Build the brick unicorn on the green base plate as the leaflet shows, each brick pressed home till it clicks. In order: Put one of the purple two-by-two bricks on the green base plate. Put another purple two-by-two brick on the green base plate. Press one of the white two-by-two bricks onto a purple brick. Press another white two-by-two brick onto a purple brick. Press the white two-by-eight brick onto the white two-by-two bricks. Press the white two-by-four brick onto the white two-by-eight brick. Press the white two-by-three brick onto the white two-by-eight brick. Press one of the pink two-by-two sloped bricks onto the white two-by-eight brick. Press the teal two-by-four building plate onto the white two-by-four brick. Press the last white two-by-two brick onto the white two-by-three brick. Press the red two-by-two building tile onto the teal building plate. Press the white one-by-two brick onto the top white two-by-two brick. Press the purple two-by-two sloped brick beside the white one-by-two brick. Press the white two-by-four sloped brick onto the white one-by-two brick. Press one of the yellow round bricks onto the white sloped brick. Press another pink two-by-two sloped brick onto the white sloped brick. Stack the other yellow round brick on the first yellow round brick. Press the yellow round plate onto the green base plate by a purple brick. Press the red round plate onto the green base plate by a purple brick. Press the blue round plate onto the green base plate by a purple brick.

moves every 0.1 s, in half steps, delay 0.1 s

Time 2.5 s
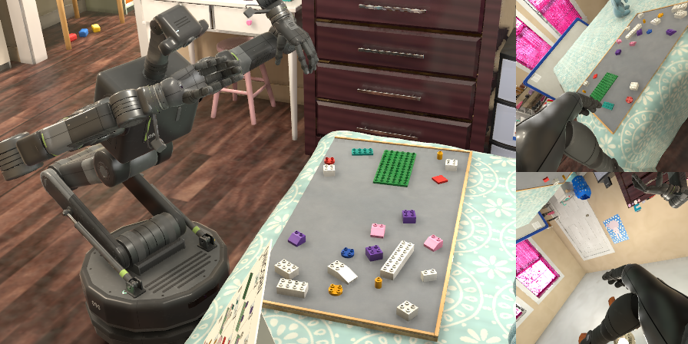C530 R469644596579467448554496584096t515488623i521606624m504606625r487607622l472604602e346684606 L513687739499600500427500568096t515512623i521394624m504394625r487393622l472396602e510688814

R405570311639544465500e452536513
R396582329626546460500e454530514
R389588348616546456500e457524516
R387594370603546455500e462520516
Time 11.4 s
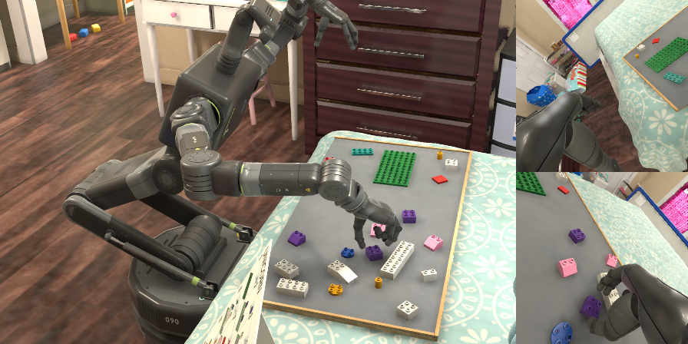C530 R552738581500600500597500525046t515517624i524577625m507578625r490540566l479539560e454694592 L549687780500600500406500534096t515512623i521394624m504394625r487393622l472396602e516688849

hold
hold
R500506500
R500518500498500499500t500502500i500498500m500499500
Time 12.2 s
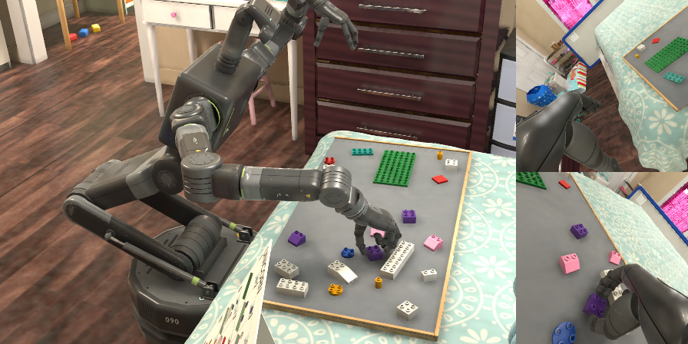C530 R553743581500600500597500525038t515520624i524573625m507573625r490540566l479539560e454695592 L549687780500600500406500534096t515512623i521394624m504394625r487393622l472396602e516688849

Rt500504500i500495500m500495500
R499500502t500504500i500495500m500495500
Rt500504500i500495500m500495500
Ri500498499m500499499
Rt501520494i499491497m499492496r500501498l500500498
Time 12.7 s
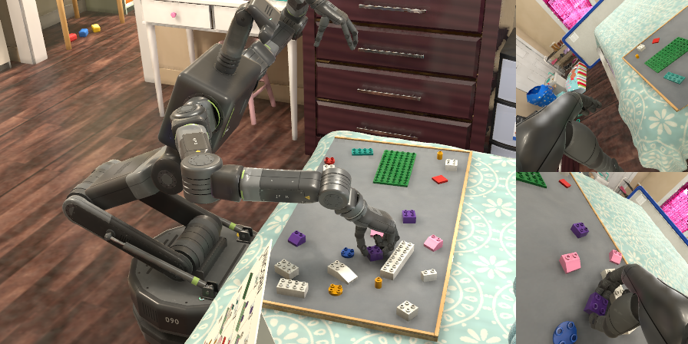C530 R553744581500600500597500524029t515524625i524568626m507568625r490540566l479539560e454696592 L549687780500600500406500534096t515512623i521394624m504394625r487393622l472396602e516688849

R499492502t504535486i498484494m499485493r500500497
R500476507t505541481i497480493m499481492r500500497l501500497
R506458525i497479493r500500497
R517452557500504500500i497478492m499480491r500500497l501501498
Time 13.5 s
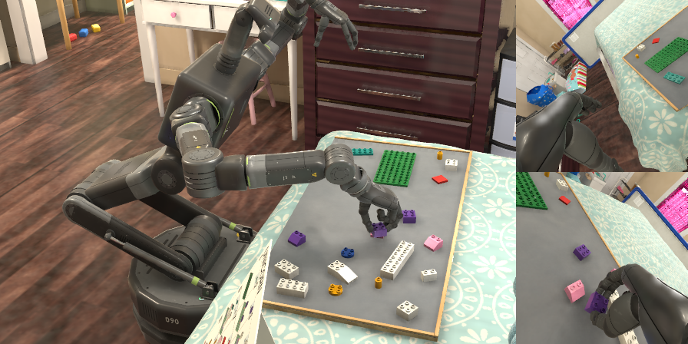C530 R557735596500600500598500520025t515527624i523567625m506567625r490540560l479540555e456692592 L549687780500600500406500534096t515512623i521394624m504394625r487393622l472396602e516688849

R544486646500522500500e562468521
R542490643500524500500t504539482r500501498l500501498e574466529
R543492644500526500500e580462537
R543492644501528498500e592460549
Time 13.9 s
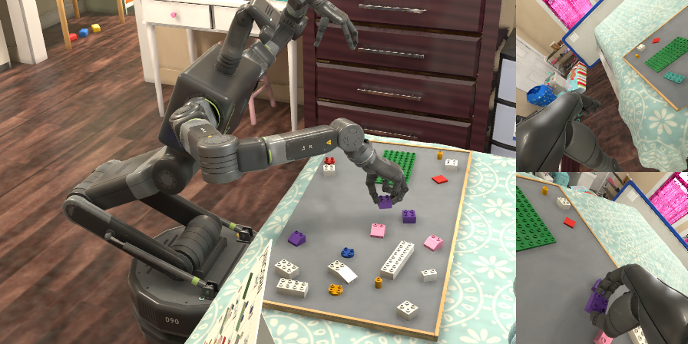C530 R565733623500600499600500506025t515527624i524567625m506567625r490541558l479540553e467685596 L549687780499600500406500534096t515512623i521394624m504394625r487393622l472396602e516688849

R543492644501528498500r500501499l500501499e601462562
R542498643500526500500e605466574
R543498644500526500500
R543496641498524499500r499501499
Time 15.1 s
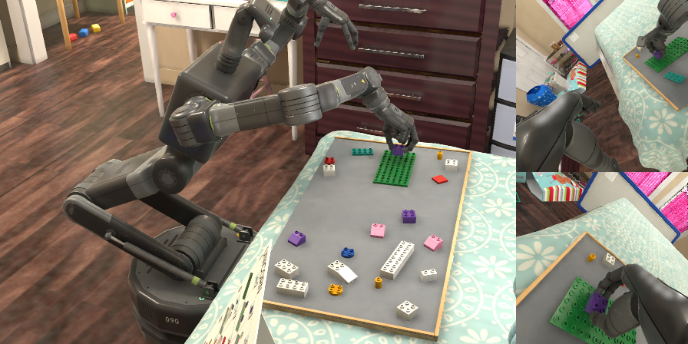C530 R587737695499600499594500467025t515527624i524567625m506567625r490542556l478542551e513676643 L549687781499600500406500534096t515512623i521394624m504394625r487393622l472396602e516688849

hold
L498498499
hold
hold
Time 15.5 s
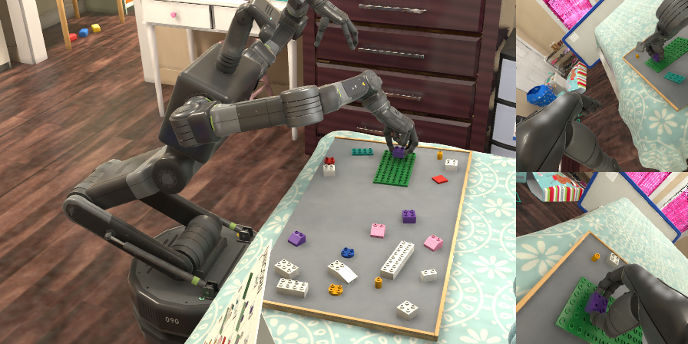C530 R587739696499600499594500467025t515527624i524567625m506567625r490542556l478542551e514678644 L549687781500600500406500534096t515512623i521394624m504394625r487393622l472396602e516688849

hold
hold
R497498498
hold
R498498496
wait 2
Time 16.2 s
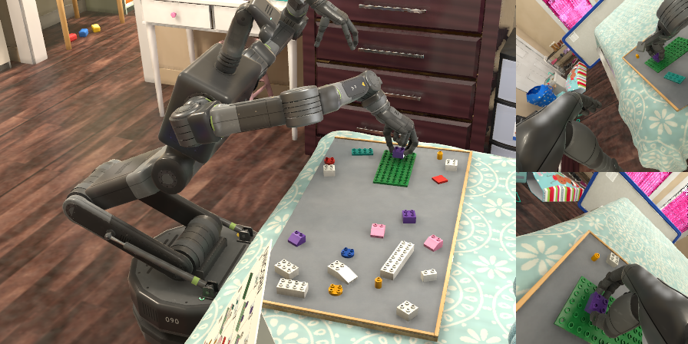C530 R587740696500600499594500467025t515527624i524567625m506567625r490542556l478542551e514678643 L549687781500600500406500534096t515512623i521394624m504394625r487393622l472396602e516688849

R496502500501498498500
R493506500502496497500
R492510498
R495508497
R499504497e501498503
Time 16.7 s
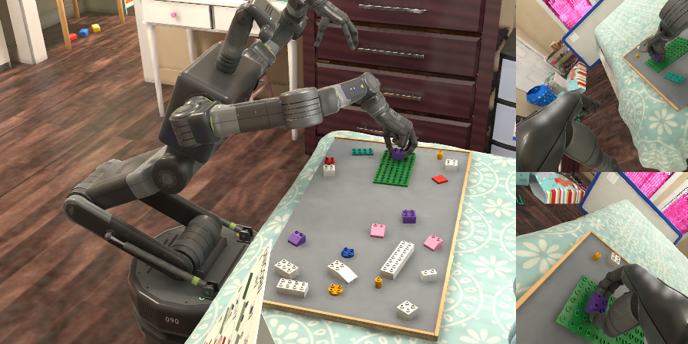C530 R587741696501600500595499469025t515527624i524567625m506567625r490542556l478542551e513679642 L549687781499600500406500534096t515512623i521394624m504394625r487393622l472396602e516688849

R502500497
R503502499
R501502503
R495502504t504539482m500481492r500501500
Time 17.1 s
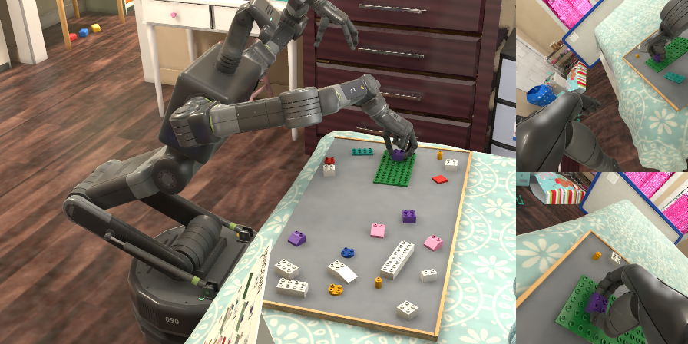C530 R587741696501600500595499469025t515527624i524567625m506567625r490542556l478542551e513678642 L549687781499600500406500534096t515512623i521394624m504394625r487393622l472396602e516688849

R492500502
R490500501
R492500498
R496500495
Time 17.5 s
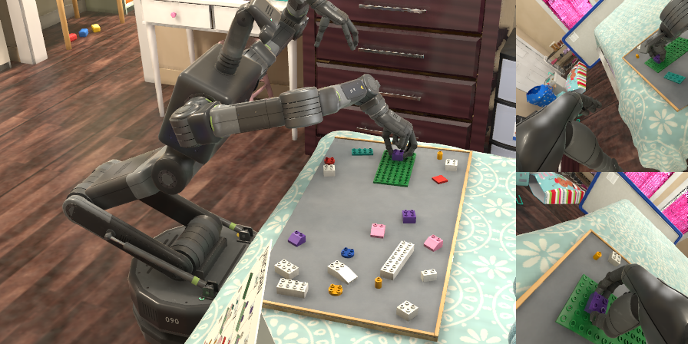C530 R587742696501600500595499469025t515527624i524567625m507567625r490543556l478542551e513678642 L549687780499600500406500534096t515512623i521394624m504394625r487393622l472396602e516688849

R500500493
R500502496
R500504500
R499510502
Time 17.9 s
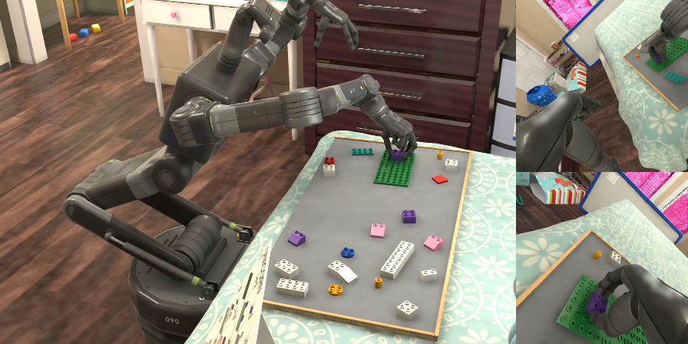C530 R587742696501600500595499469025t515527624i524567625m507567625r490543556l478542551e513678642 L549687781500600500406500534096t515512623i521394624m504394625r487393622l472396602e516688849

R499514502
R498520499
R498520499
hold
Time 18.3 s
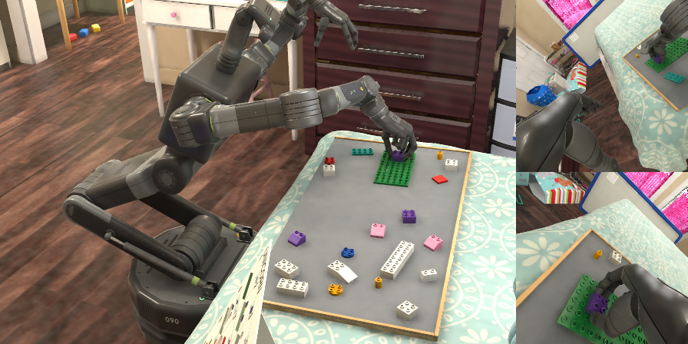C530 R587743696501600500595499469025t515526624i524566625m507567625r490543556l478542551e513679642 L549687780500600500406500534096t515512623i521394624m504394625r487393622l472396602e516688849

hold
Rt505540482i497479493
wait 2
R497510501
R497504501t504532488i498484495m499485494
R497500501t501511497i499494498m499495498
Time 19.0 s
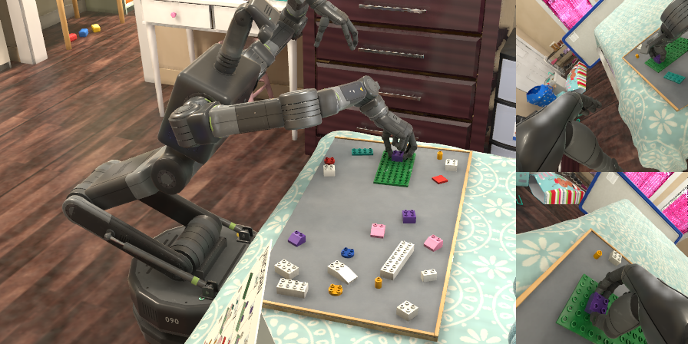C530 R587743696501600500595499469025t515526624i524566625m507566624r490543556l478542551e513679642 L549687781499600500406500534096t515512623i521394624m504394625r487393622l472396602e516688849

R497498501t500499500i500501500m500501500
Rt500499500
R496494500t500499500i500502500m500502500
R496480495t500499500i500502500m500502500
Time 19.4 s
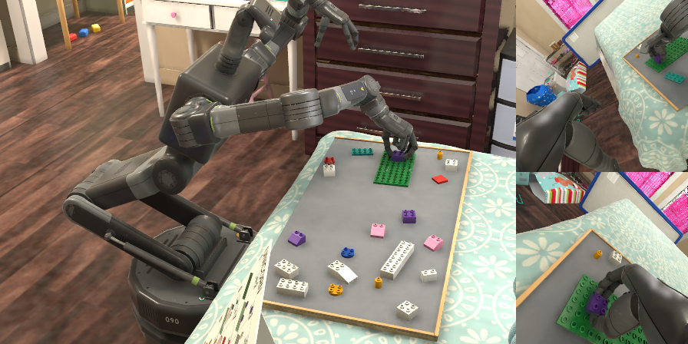C530 R587743696501600500595499469029t515524624i524568625m507568625r490543556l478542551e513679642 L549687781499600500406500534096t515512623i521394624m504394625r487393622l472396602e516688849

R497462486t500496500i500504500m500504500
R494450456501498498500t500490500i500510500m500510500r500499502l500500503e478476470
R491454419500496500500t500492500i500508500m500508500r500498506l500499504e461478441
R486464381500492500500t500496500r500499504l501497504e445490413
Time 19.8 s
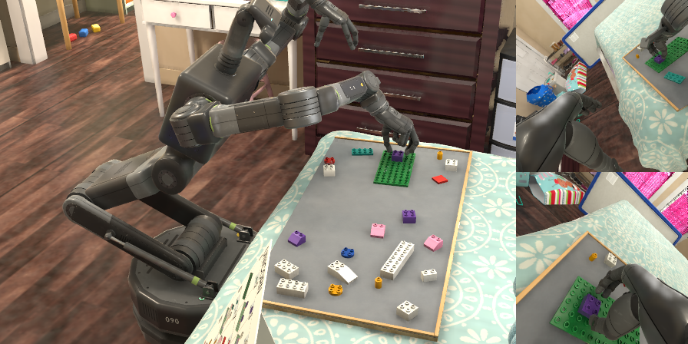C530 R586737693501600500595499469039t515519624i524573625m507573625r490543556l478542552e512676640 L549687781500600500406500534096t515512623i521394624m504394625r487393622l472396602e516688849

R485476360502488501500m499501501r500497504l501498504e437502403
R483484347500484500500r500498504l500500503
R483488347500482500500l500500503
R483492347499482502500e426526417
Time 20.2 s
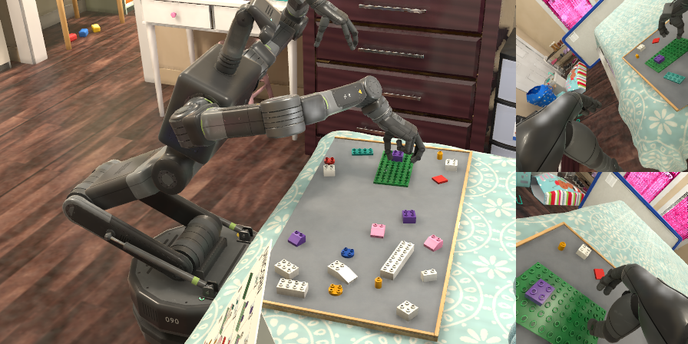C530 R584732669501600500597499476048t515515624i524578625m506578625r490539563l478539557e500675622 L549687780499600500406500534096t515512623i521394624m504394625r487393622l472396602e517688848

R483496347499484502500r500501502e430526431
R483502347499486502500l501500501e435530441
R484506354500486500500e443532451
R484518373500488500500e455532463
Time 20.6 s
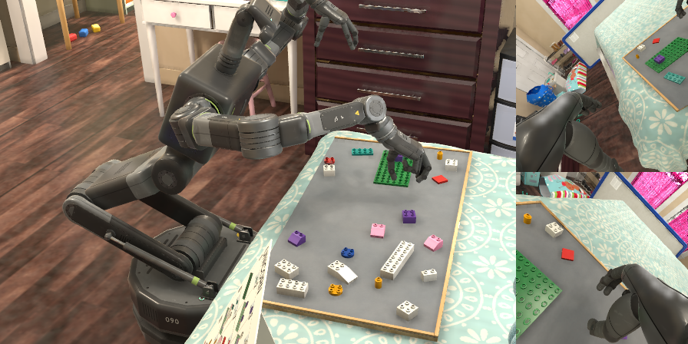C530 R582731640500600500599500487048t515515624i524578625m506578626r490540565l478539559e486680607 L549687781500600499406500534096t515512623i521394624m504394625r487393622l472396602e516688849

R489524395500492500500
R492528436500496500500
R495532466
R497522489
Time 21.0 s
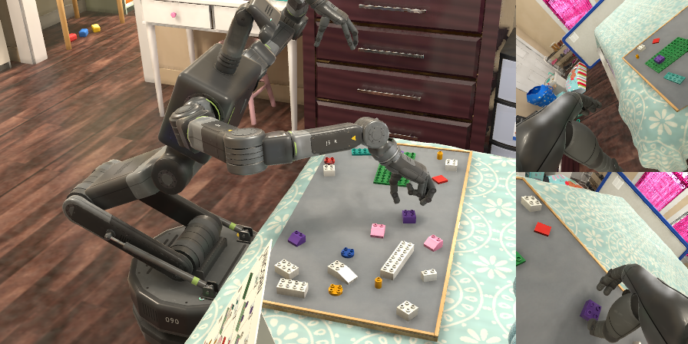C530 R580736619500600500600500493048t515515624i524578625m506578626r490540566l479539560e479686601 L549687780500600500406500534096t515512623i521394624m504394625r487393622l472396602e516688849

hold
hold
hold
R499498502
hold
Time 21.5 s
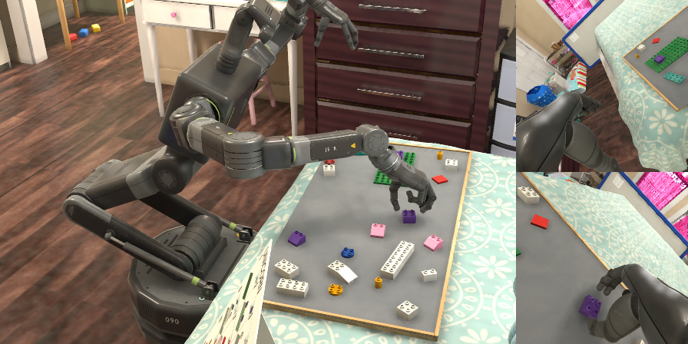C530 R580738618500600500600500493048t515515624i524578625m506578626r490540566l479539560e478687601 L549687780500600500406500534096t515512623i521394624m504394625r487393622l472396602e516688849

R500498504
hold
hold
hold
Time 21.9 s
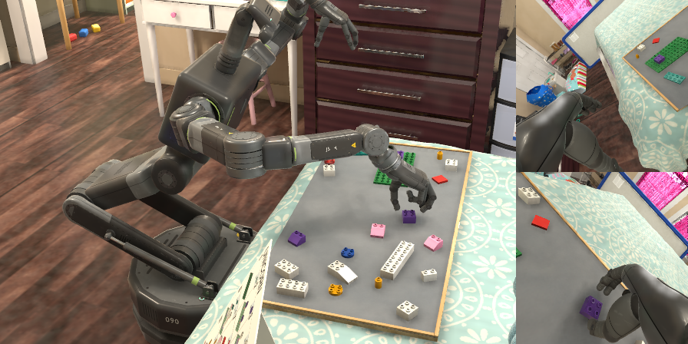C530 R580739618500600500600500493048t515515624i524578625m506578626r490540566l479539560e479687601 L549687780500600500406500534096t515512623i521394624m504394625r487393622l472396602e516688849

R498512499
R498524499t500503500i500497500m500497500
R498528499t500505500i500495500m500494500
R498520499i500495500
R498510499t500504500i500495500m500494500
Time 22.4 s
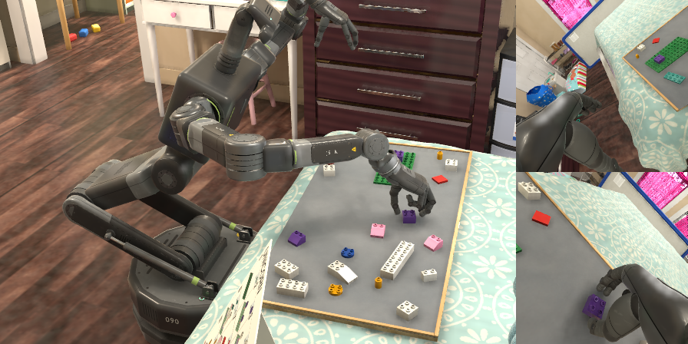C530 R580742618500600500600500493043t515517624i524575625m506575626r490540566l479539560e479689601 L549687780500600500406500534096t515512623i521394624m504394625r487393622l472396602e516688849

R498506499t500504500i500495500m500494500
R498502499i500495500m500494500
Rt500504500i500495500m500494500
Rt500504500i500495500m500494500
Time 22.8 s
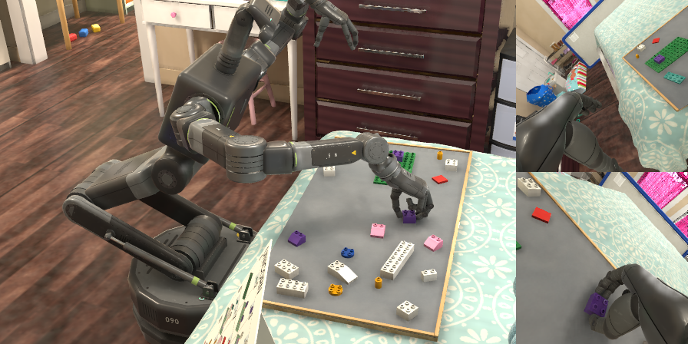C530 R580744618500600500600500493031t515522624i524569625m506568626r490540566l479539560e479690601 L549687780500600500406500534096t515512623i521394624m504394625r487393622l472396602e516688849

R497498501t500499500i500495500m500500499
Rt501508499i499496499m500495498
Rt503526493i498490497m500488495r500500498l500500498
Rt505540484i497483494m499481492r500500497
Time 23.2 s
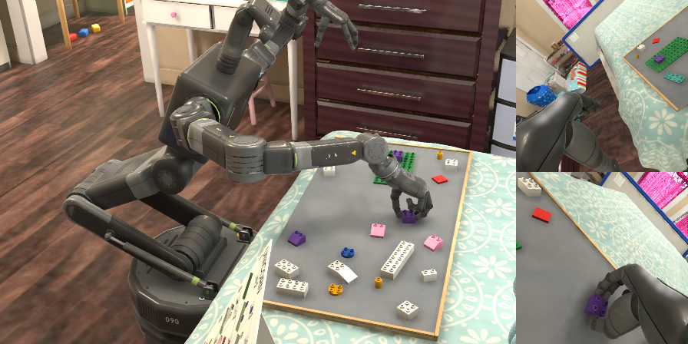C530 R580744618500600500600500493029t515522624i524565626m506566625r490540566l479539560e479690601 L549687780500600500406500534096t515512623i521394624m504394625r487393622l472396602e516688849

R497498498t505542481i497481492m499480490l501500497
Rt505542481i497479492m499478490r500500497
Ri498478492r500500497l501501498
Rl500500498
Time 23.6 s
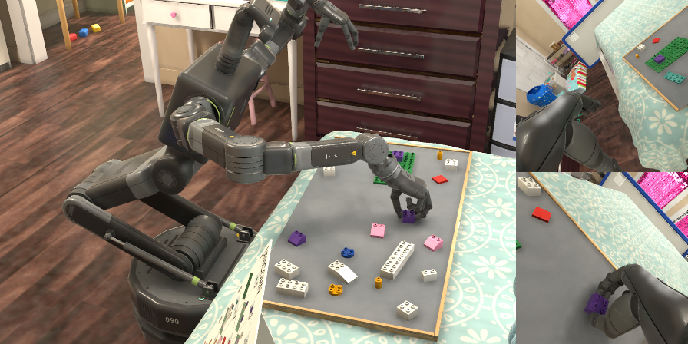C530 R580744618500600500600500493025t515525624i523566625m506565625r490540563l479539557e479690601 L549687780500600500406500534096t515512623i521394624m504394625r487393622l472396602e516688849

Rt504541481r500500497l500500498
hold
Rm498477489r500501497l500501498
Li501500500r500508501l500501501
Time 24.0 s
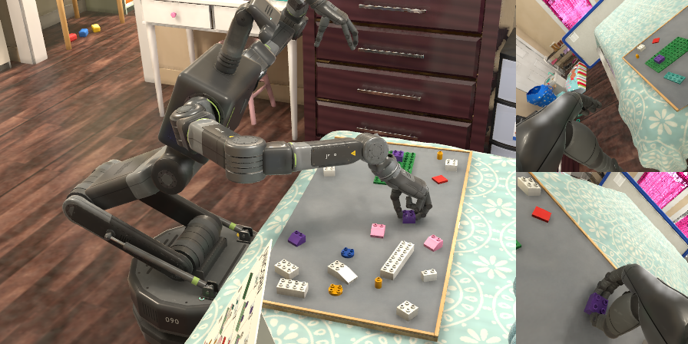C530 R580744618500600500600500493025t515525624i525565625m507565626r490540559l479540554e479690601 L549687780500600500406500534096t515512623i521394624m504394625r487393622l472396602e516688849

Li502500500m501500500r500538496l502520507
Rt506542481i495481492r500501499l500501498 Li502500500m502500500r502563471l505552498
Lr502553450l507562471
Rt508542481r500501499 Lr502526452l505541452
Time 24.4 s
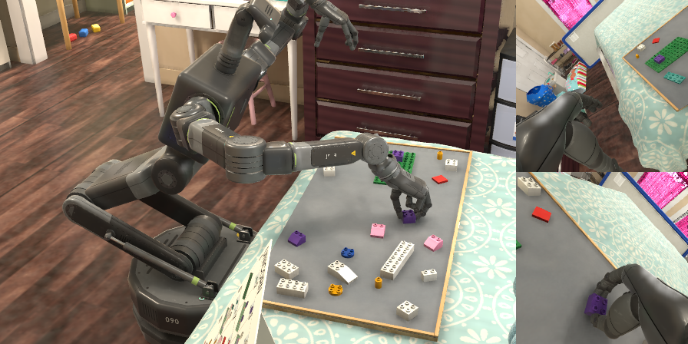C530 R580744618500600500600500493025t513525624i525563625m511565625r490541557l478541552e479690601 L549687780500600500406500534096t515512623i523395624m505394625r487434615l474421609e516688849

Lr501504473
Rt509543481i497481493m494477489r499501499 Ll500500483
hold
R498488503 L496502491t500495501i501509501m500506500r500500499l501499498
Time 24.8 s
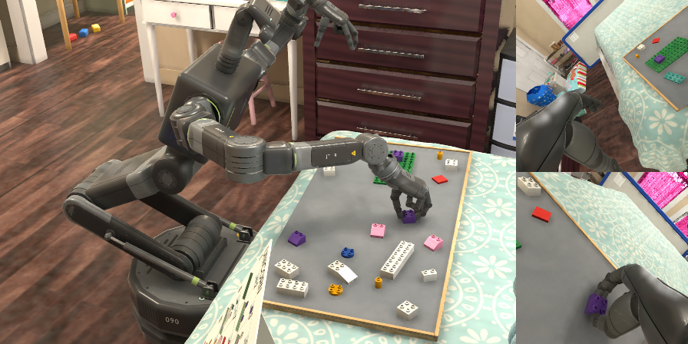C530 R580744618500600500600500493025t514525624i524564625m510565625r490542556l478541551e479690601 L549687780500600500406500534096t515512623i523394624m506394625r490460567l478462562e516688849

R499468506 L494508475t500489501i501514501m500511500
R499452525500490500500e504478505 L489520449500498500500t500488501i500514500m500512500e530484481
R498448553500474500500e506478509 L485534421500494500500t500487500i500511500m500512500
R498458581500454500500e519490511 L482546395500492500500t500488500i500512500m500512500
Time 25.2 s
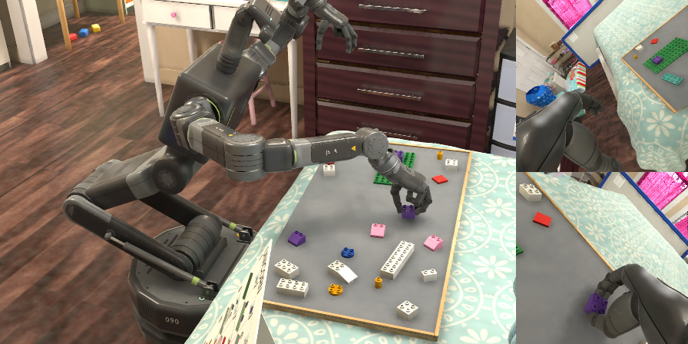C530 R580740619500600500600500494025t517524624i524564625m507564625r490542556l478542551e479688601 L548689776500600500406500533081t515502624i524408625m506404625r490460566l479461560e518687847

R498470595500438500500t505543480i497480492m498479490r500501500e525506513 L481552378500490500500t500487500i500511500m500512500
R498482599500426500500e535516516 L478558367500490500500t500494500i500505500m500511500
R497488597500420500500e539518521 L477560364498488499500t500496500i500503500m500505500
R496492594500420500500 L477560364498486499500t500497500m500503500e577428367
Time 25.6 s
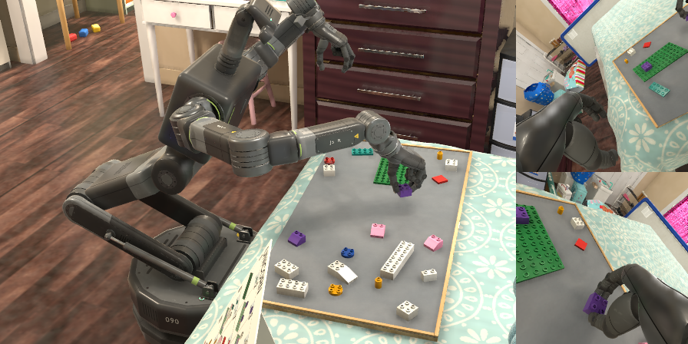C530 R580734636500600499595500530025t517524624i524564625m509564625r490543556l478542551e483687603 L545699755499600500404499528054t515488624i524421625m506419625r490460566l479461560e531677835

R496492594501420498500 L476560366498486499500t500496500e568434350
R498496595501420498500 L478560367498486499500t500493499i500504499m500505499r500500499l500500499e561450336
R497500597500422500500 L478562367498486499500t500499500i500501500m500501500r500500499e552468328
R499504598500428500500 L478562367498486499500r501500500e539482325
